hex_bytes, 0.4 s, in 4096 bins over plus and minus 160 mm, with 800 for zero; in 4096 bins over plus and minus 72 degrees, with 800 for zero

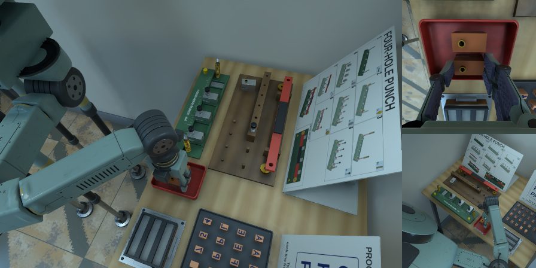R -115 643 250, 0 100 0, 95 0 -31, 47. Base. Camera 687, -6 85 52, 100 7 0

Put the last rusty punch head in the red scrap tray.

80080181180080080079F800800800
